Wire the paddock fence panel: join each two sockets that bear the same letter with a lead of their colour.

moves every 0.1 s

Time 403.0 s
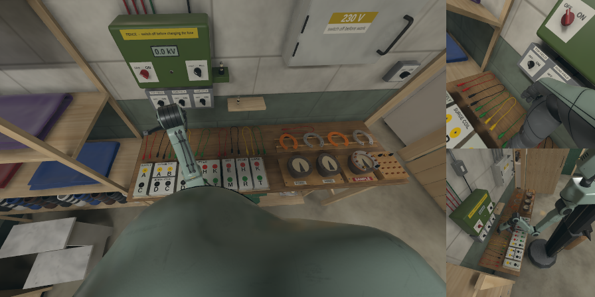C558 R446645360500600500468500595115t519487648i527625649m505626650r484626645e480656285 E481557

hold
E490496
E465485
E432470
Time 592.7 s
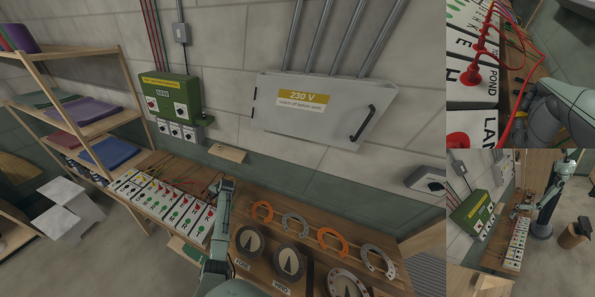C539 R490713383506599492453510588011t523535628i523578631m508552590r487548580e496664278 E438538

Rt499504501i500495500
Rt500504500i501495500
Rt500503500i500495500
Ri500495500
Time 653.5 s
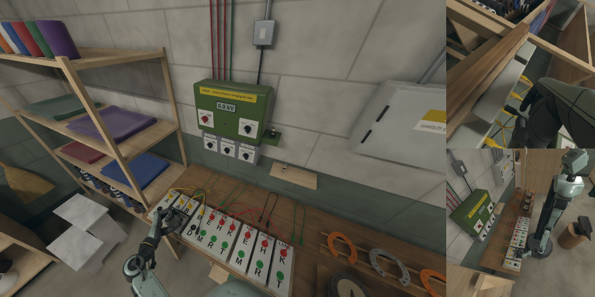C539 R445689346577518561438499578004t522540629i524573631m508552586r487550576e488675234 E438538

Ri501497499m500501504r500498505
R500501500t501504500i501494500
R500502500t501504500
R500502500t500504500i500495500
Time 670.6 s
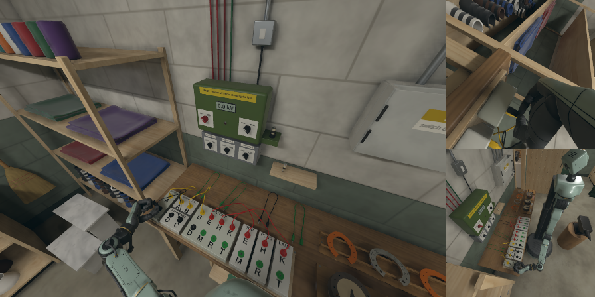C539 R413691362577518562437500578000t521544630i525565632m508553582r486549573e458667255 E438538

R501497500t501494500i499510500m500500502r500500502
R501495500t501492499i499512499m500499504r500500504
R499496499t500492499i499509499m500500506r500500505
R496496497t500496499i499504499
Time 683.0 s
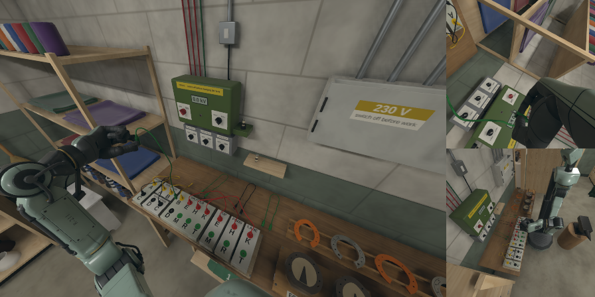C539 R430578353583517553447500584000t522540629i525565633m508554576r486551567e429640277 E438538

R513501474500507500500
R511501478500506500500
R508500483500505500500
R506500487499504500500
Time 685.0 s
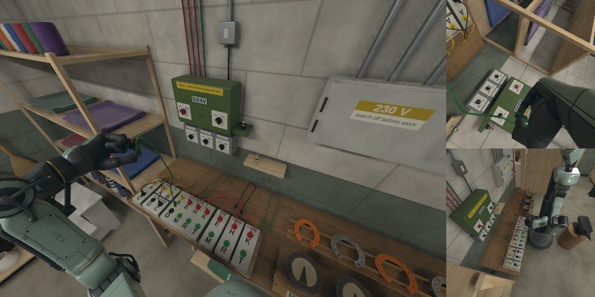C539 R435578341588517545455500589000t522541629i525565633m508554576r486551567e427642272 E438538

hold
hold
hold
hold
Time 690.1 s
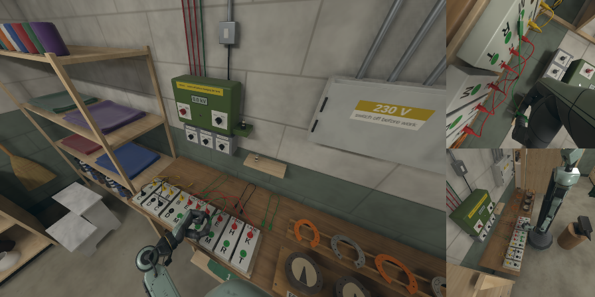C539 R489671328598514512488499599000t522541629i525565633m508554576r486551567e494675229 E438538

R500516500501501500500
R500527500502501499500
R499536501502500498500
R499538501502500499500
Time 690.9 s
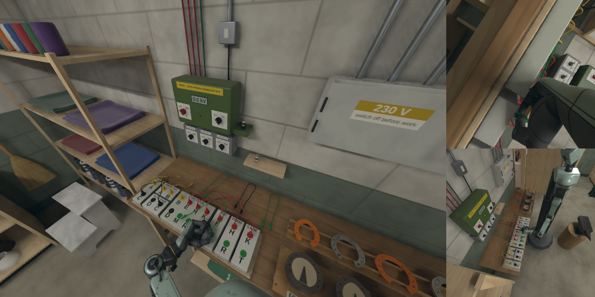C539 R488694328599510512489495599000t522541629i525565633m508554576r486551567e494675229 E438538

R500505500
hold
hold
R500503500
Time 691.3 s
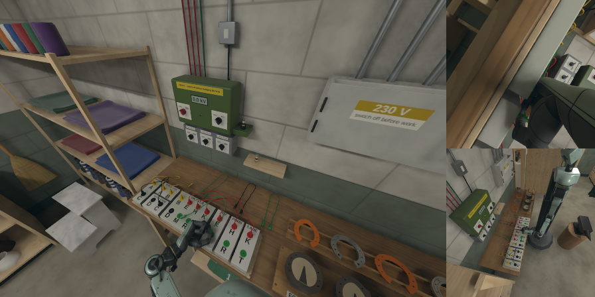C539 R488695328599510512489495599000t522541629i525565633m508554576r486551567e494675229 E438538

R500504500
R500505500
R500505500
hold
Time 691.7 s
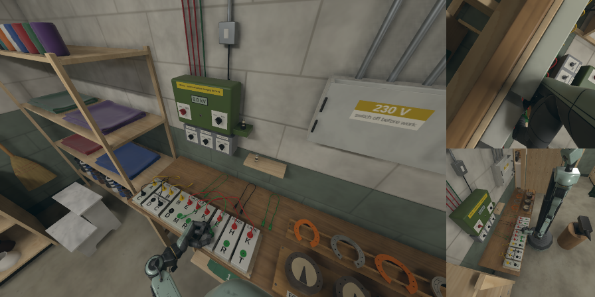C539 R488696329599510512489495599000t522541629i525565633m508554576r486551567e494675229 E438538

hold
hold
R500501500t504523487i506475481
R500500500t501509496i502489494
Rt500499500i500500501
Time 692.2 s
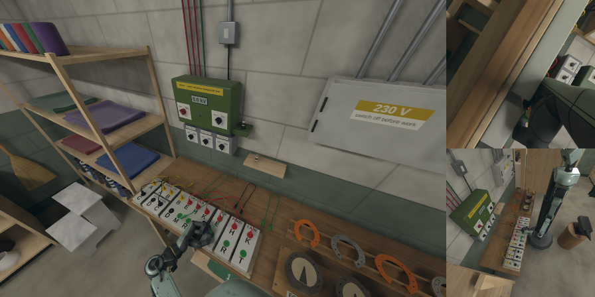C539 R488696328599511512488495599000t522540629i524565633m508554576r486551567e494675229 E438538

Ri500501500
Rt500499500
R501499499500500501500i500501499
R501493499497500504500t500497500i500503500
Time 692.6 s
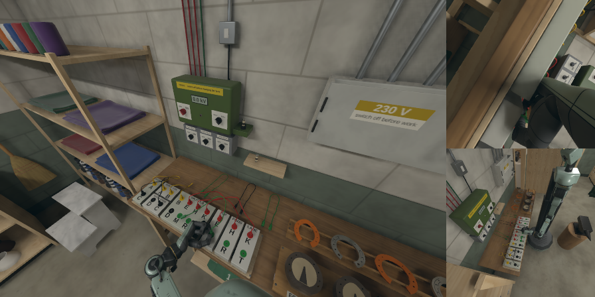C539 R488696328599512512489496599003t522539629i524567633m508554576r486551567e494675229 E438538

R500486499494500506500t500495500i499507499m500499503r500499503
R500483499496500504500t500496500i499508498m500498508r500498507
R501484499t501500500i500504498m500498509r500497508
R501490499t501503500m500499508r500498508
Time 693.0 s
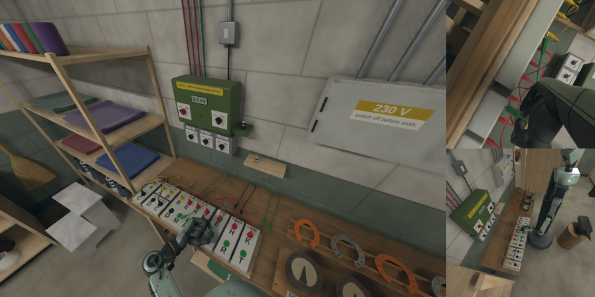C539 R489689328598518511489500599008t522536629i524574631m508552584r486549575e495675228 E438538

Rt500504500m500500506
Rt500503500i500499500r500500504
Rt500502500
Rt501500500i500498500
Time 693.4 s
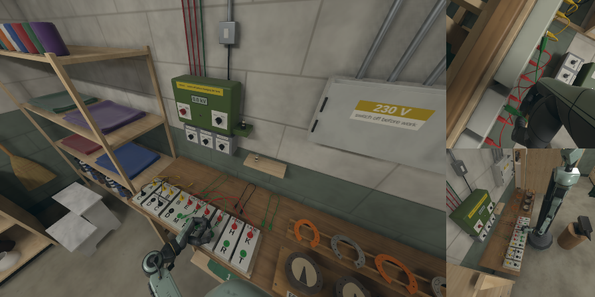C539 R489689328598517511489500599004t522539629i524573631m508552589r486548580e495675228 E438538

R500501500t500503500i500495500
R500502500t500504500i501494500
Ri501494500
R500501500t500504500i501494500
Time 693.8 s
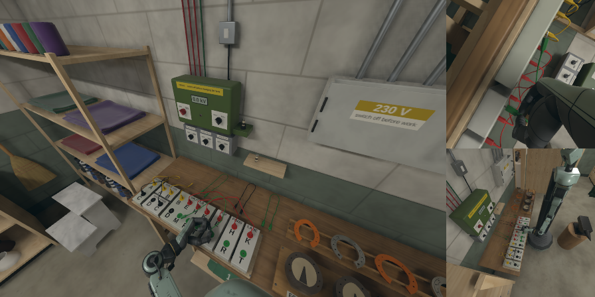C539 R489689328598517511489500599000t522543629i525567631m508552589r486548580e495675228 E438538

R500504500t500504500i500495500
R500506500t500504500
R500508500t501503498i501495497
R500511500m500500499r500500498
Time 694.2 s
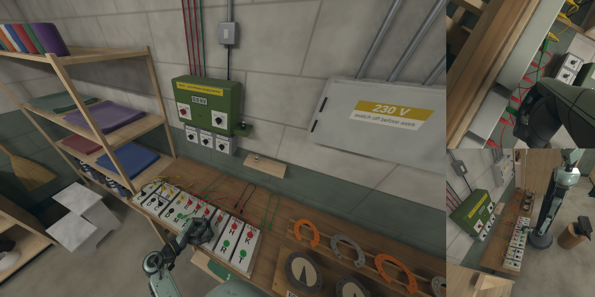C539 R488691328598517511489499599000t522545629i525565632m508552589r486548580e495675229 E438538

R500513500t501504498i502493496m500500498
R501513500t500505498m500500497r500500497
Ri502492496
Rt501505497m500500498r500501498
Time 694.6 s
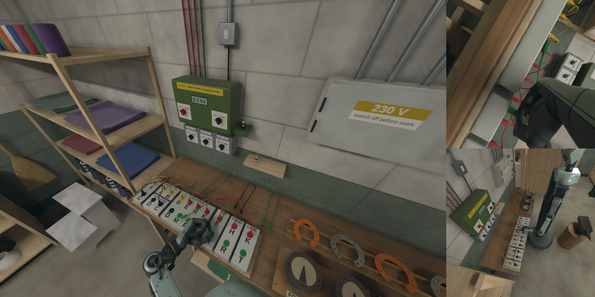C538 R488692329598517512489498599000t522546629i525565632m508552586r486548577e494675230 E438538

hold
hold
R501512500t500503499i500496498
R501510500t500501500i500500501m500500501r500499501
R502507500t500499500i500501500
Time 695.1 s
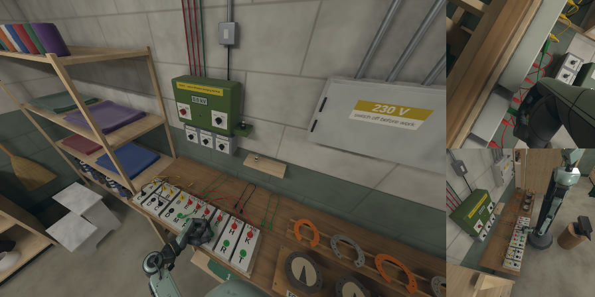C539 R488691328598517511489498599000t522546629i525565632m508552586r486549576e494675229 E438538

R502504500
R502501500t500498500i500502500
R501498500t500498500i500502500
R501497500t500495500i499507500
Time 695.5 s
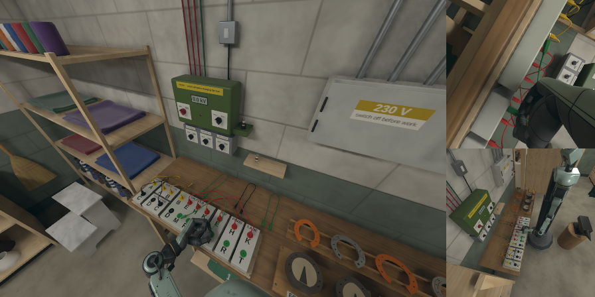C539 R488691328598517511489500599000t522543629i525567632m508552586r486548577e495675228 E438538

R500496500t500492500i499510499m500500502r500500501
R496495499t500491501i499509499r500500502
R492494499t500495500m500500502r500500503
R488489499m500500502
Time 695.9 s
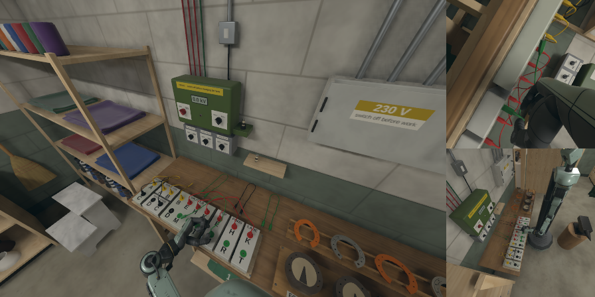C539 R486688327598517511489500599011t522535629i524577631m508552588r486548579e494675229 E438538

R485482499
R484474500499500502500t500501500
R484469502499499505500
R482471507498499511500
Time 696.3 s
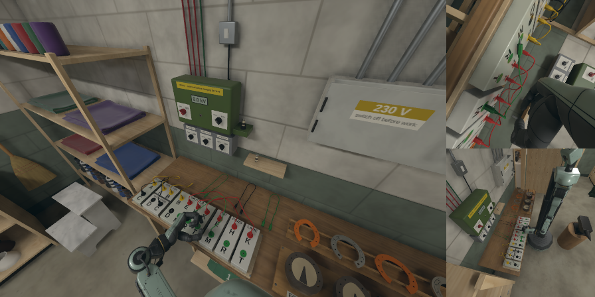C539 R479677328596523512487500599010t522536629i523577631m508552590r486548580e491675233 E438538

R482478512496499517500
R481487519495498525500
R480495523495497531500
R481498523495496532500
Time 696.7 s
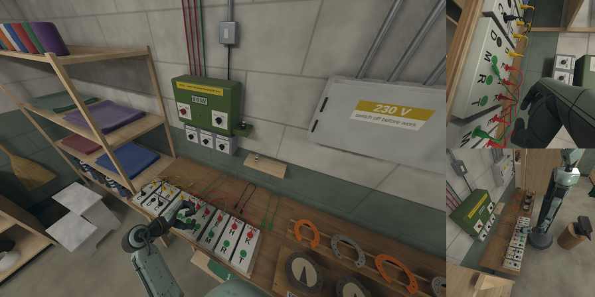C539 R469673336579560512483502599010t522536629i523577631m508552590r486548580e483674241 E438538

R483499522495496531500
R484501521494497530500
R484503521494497529500
R485505520495497528500
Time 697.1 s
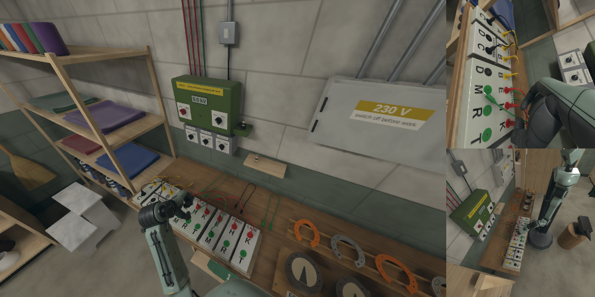C539 R460675346544590508477502597010t522536629i523577631m508552590r486548580e480673252 E438538

R487512517496498525500
R489519512497498520500
R492525506499499513500
R496526501500500506500
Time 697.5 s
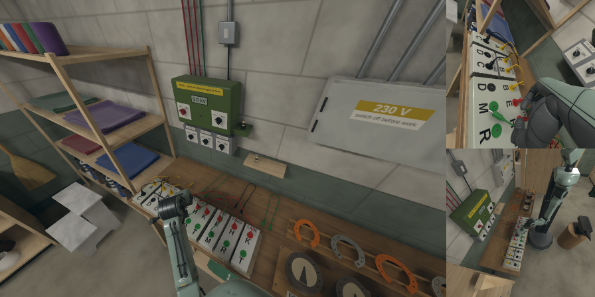C539 R455684350520598505475500597010t522536629i523577631m508552590r486548580e482673253 E438538

R498521498500500502500
R499514498
hold
hold
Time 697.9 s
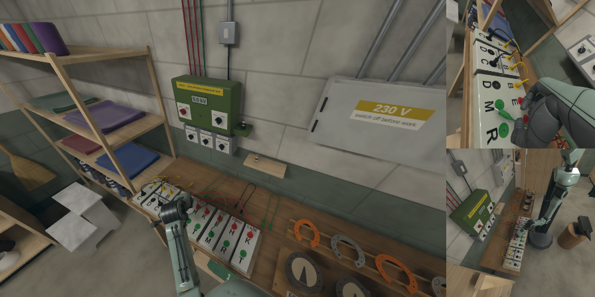C539 R454689350519598505475500597010t522536629i523577631m508552590r486548580e484673249 E438538

hold
R497506499500500499500
R494511498500501498500
R492515498501502498500
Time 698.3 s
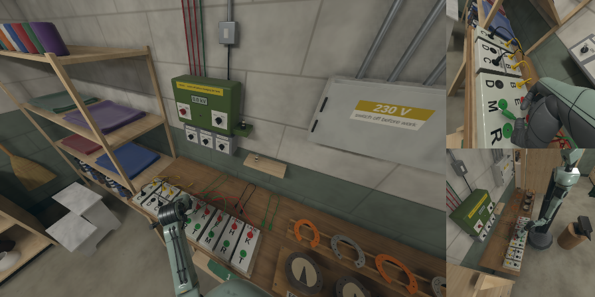C539 R453692349521598505476500597010t522536629i523577631m508552590r486548580e484674248 E438538

R492517498501502498500
R495515498
R499512499500500499500
R500509499
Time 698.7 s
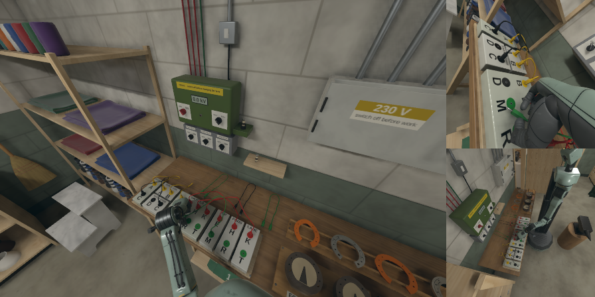C539 R451698349523597505477501597010t522536629i523577631m508552590r486548580e484674246 E438538

R500506500
hold
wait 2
Rt500503500i500496500
Rt500504500i500495500
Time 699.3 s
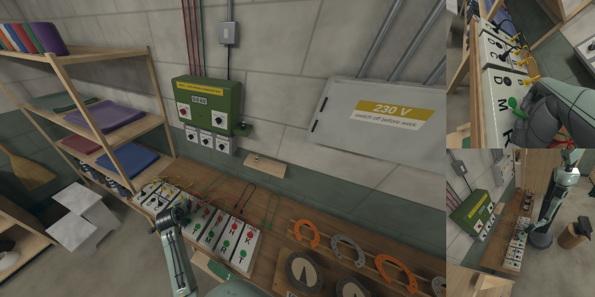C539 R451699349523597505477500597009t522536629i523577631m508552590r486548580e484674246 E438538

Ri500495500
Ri501495500
Rt500501500i501495500
Rt500501500i501495500
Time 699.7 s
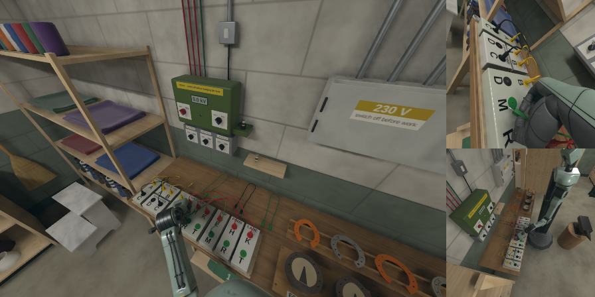C539 R451699349523597505477500597003t522540629i524570631m508552590r486548580e484674246 E438538

Rt500499499i500499499
Rt501510494i501491494m500500498r500500498
Rt503520488i504482488m500499496r500500496
Rt504527484i505477484
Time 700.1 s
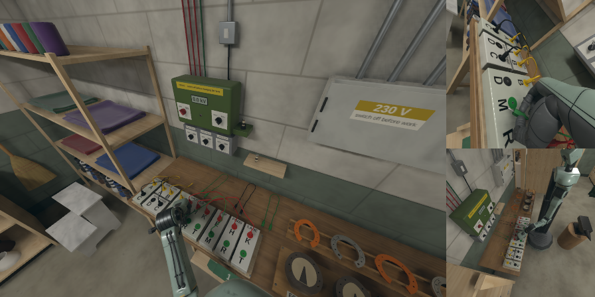C539 R451699349523597505477500597000t522541627i525567629m508552588r486548578e484674246 E438538

Rt504525486m500500496r500500496
R500498500t504525486i505476484m500500496r500500497
R500494500m500500496r500500497
R500489500m500500496r500501497
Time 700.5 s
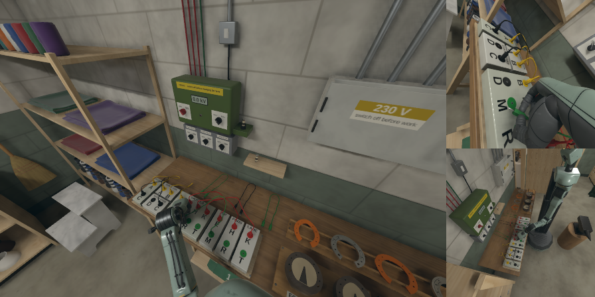C539 R451698349523597505477500597000t522543627i525568630m508552583r486548573e484674246 E438538

R500481500m500500496r500501497
R500473500
R498466500502499497500m500501497r500501497
R496463500504498492500
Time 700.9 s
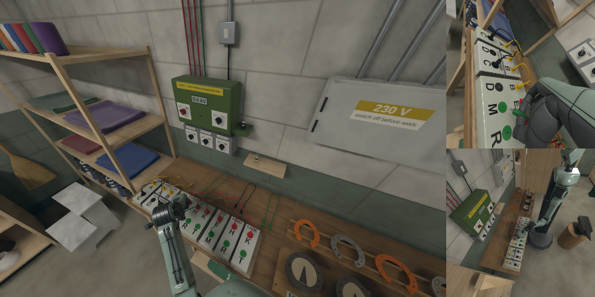C539 R451687349524597507476499597000t522543627i525568630m508552578r486550570e482673250 E438538

R495465500506496486500
R493469501508494481500m500501498r500502499
R491473501510492477500
R490477500512491475500
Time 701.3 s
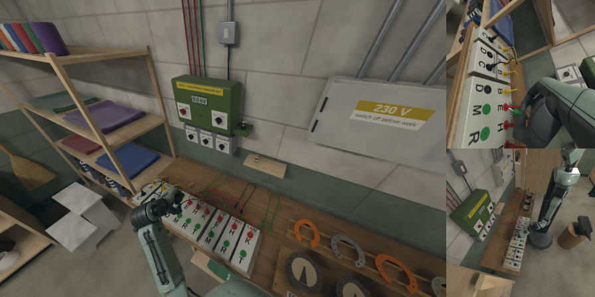C539 R449672350548585522467495594000t522543627i525568630m508553576r486552568e476672253 E438538

R491484500513492474500
R492492501513492474500
R492501501512491474500
R492510501512491473500
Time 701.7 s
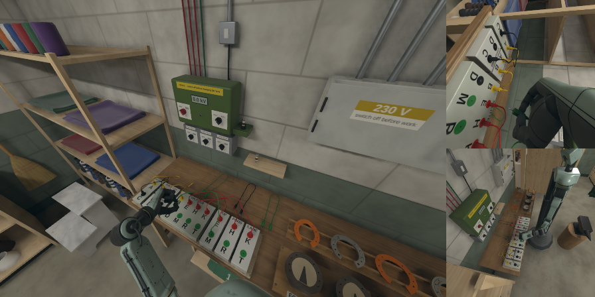C539 R446666351572554543452493588000t522543627i525568630m508554575r486552568e476673247 E438538

R493514501512492475500
R495513501511492478500
R496511501508494483500
R498508500505496489500
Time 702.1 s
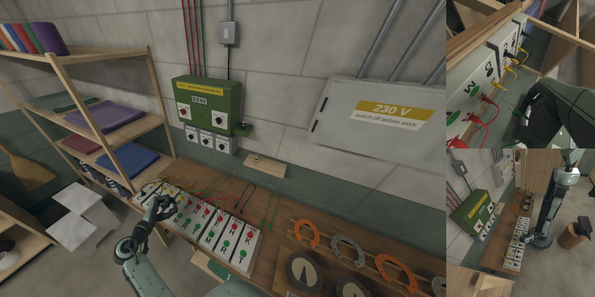C539 R444670352579520558442498581000t522543627i525568630m508554575r486552568e481674241 E438538

R499504500503497494500i505475482
hold
hold
hold
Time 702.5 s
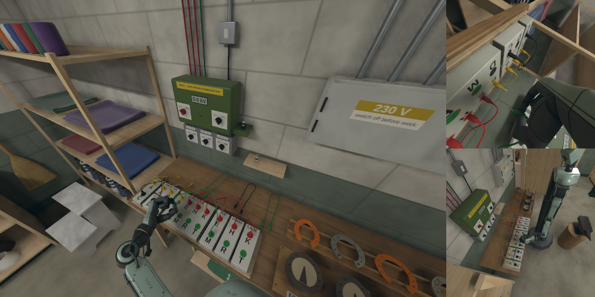C539 R444671352579514560439499580000t522543627i525568630m508554575r486552568e482674240 E438538

hold
hold
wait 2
R501509501501500500500
R501520502502501500500
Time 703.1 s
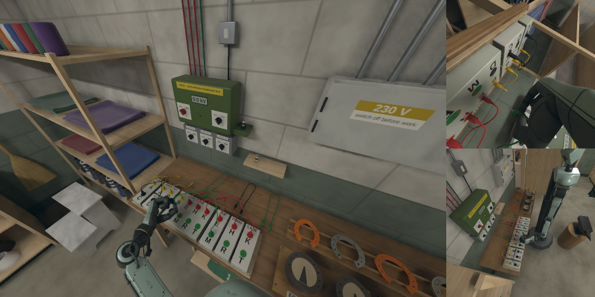C539 R444672353579514560439499580000t522543627i525568630m508554575r486552568e482675240 E438538

R501531502503501500500
R501538503503500500500
R502535502502500499500
R502527501502500500500
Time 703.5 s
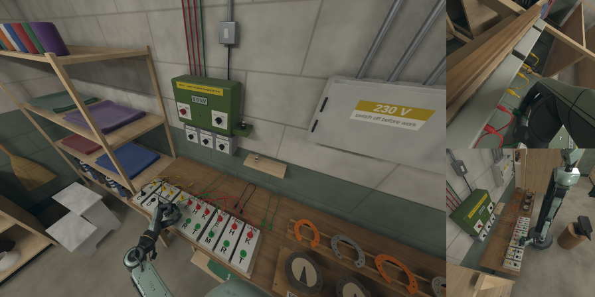C539 R445687354579511560440496580000t522543627i525568630m508554575r486552568e483675239 E438538

R500517500
R500510499500500500500t505524487
R499505499
R499502499
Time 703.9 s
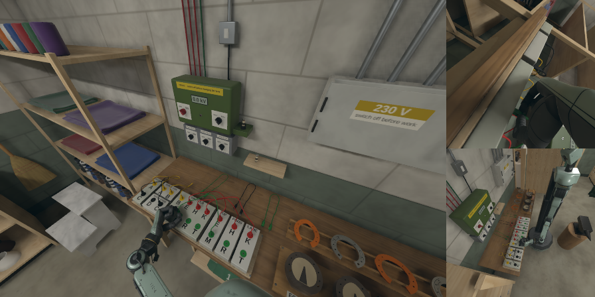C539 R444692354579510560440494580000t522543627i525567630m508554575r486552568e482675240 E438538

R500502499
hold
hold
R500502499
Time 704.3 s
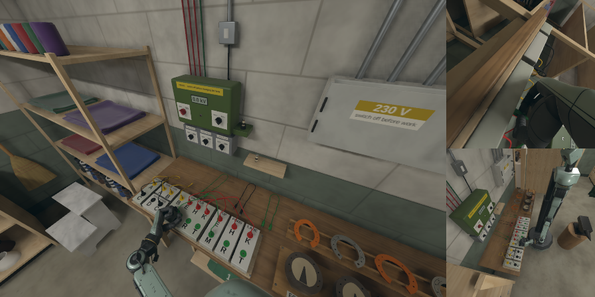C539 R444693353579510560440494580000t522543628i525568630m508554575r486552568e483675239 E438538

R500504500
R500505500
R500504500
R500504500
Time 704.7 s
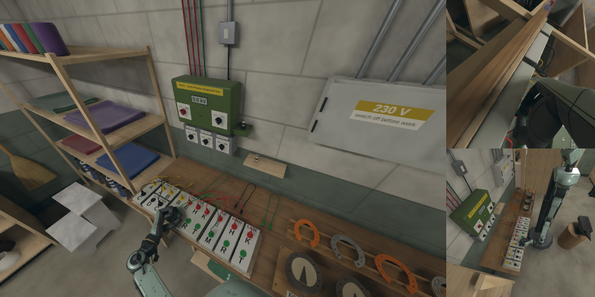C539 R444694354579510560440494580000t522543628i525568630m508554575r486552568e482675240 E438538

hold
hold
R500502500t503513494i503486492
R500501500t501500500i500499500
Rt500499500i501500500
